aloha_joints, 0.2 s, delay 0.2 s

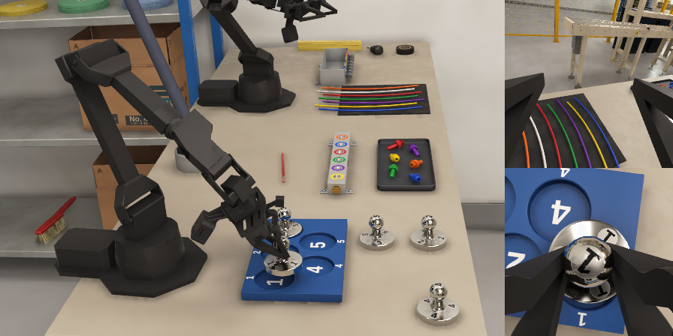R joints -19 -22 147 30 34 122, 335 -507 79, 47 13 -87, 28 -96 1, 26. L joints -77 -45 153 79 96 76, 272 507 258, 92 -37 -14, -36 -93 9, 66. Camera 611 -1611 777, -25 87 -42, 97 24 -8
[-1.350, -0.782, 2.678, 1.385, 1.675, 1.319, 1.00, -0.338, -0.378, 2.558, 0.519, 0.597, 2.133, 0.39]

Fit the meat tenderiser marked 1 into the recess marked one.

[-1.350, -0.782, 2.678, 1.385, 1.675, 1.319, 1.00, -0.412, -0.402, 2.642, 0.616, 0.571, 1.979, 0.23]
